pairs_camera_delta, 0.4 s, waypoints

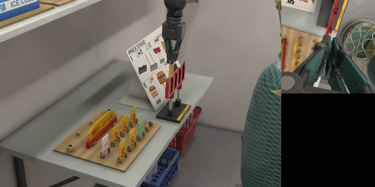R 127 -142 1585, -2 90 45, 91 20 -36, 3. Base. Camera 866, 2 -89 -45

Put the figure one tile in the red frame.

position x=+0 y=+9 z=+4 rotation rx=+0.1 ry=-0.2 rz=+0.4 grip=-3 | base forward=+0 left=+0 turn_left=+0.0
